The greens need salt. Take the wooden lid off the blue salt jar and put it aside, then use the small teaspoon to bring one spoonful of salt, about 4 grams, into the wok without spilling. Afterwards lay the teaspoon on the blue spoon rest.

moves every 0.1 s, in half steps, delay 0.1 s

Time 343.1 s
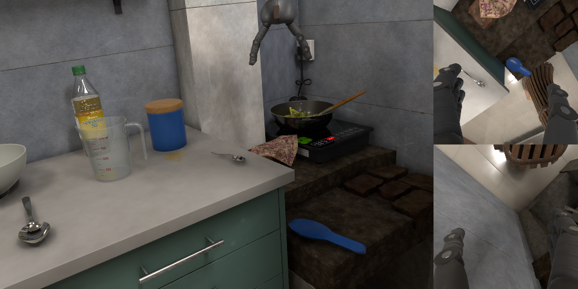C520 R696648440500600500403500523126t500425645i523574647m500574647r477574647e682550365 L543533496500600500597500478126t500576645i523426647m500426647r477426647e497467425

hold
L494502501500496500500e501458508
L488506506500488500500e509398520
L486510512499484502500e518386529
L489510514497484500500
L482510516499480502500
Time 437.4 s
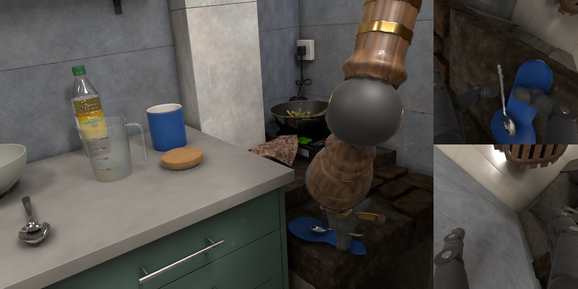C520 R696648440500600500403500523126t500425645i523574647m500574647r477574647e682550365 L577647449535582545451557434018t500519629i523401633m500483630r477397629e549538363

hold
hold
hold
hold
hold
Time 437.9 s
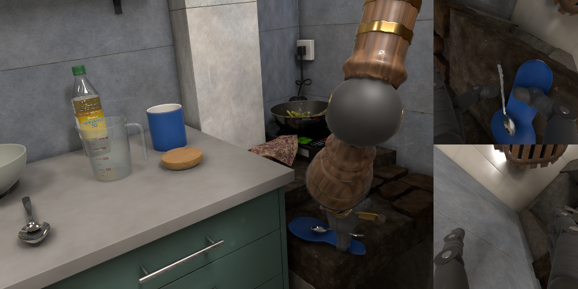C520 R696648440500600500403500523126t500425645i523574647m500574647r477574647e682550365 L577647449535582545451557434018t500519629i523401633m500483630r477397629e549538363

hold
hold
hold
hold
hold
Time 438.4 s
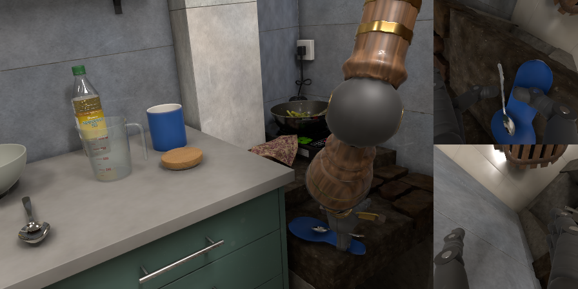C520 R696648440500600500403500523126t500425645i523574647m500574647r477574647e682550365 L577647449535582545451557434018t500519629i523401633m500483630r477397629e549538363

hold
hold
hold
hold
hold
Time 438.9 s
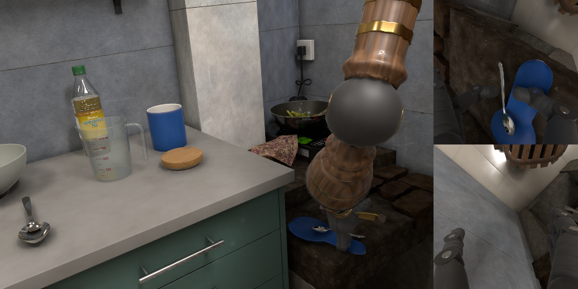C520 R696648440500600500403500523126t500425645i523574647m500574647r477574647e682550365 L577647449535582545451557434018t500519629i523401633m500483630r477397629e549538363

hold
hold
hold
hold
hold
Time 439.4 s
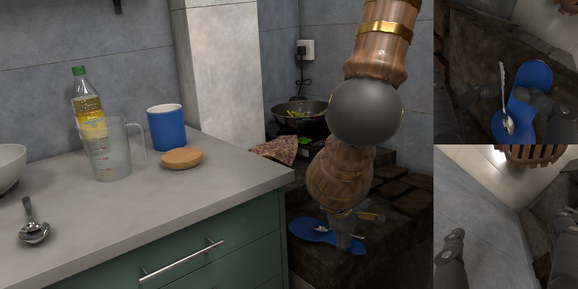C520 R696648440500600500403500523126t500425645i523574647m500574647r477574647e682550365 L577647449535582545451557434018t500519629i523401633m500483630r477397629e549538363

hold
hold
hold
hold
L503492500491498505500
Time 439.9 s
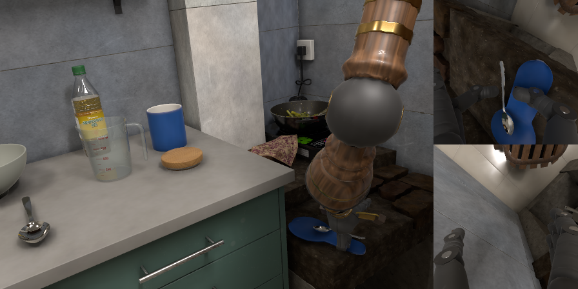C520 R696648440500600500403500523126t500425645i523574647m500574647r477574647e682550365 L577647449535582545451557434018t500519629i523401633m500483630r477397629e549538363

L504484501481496511500t500498499i500497497m500504499r500502501
L501482506477492513500t500499499i500496497m500502499r500501500
L494486511475490516500t500496498i500498498m500506497r500503503
L490488515474488517500t500500501i500496496m500499501r500498499
L491490518472488516500t500500501
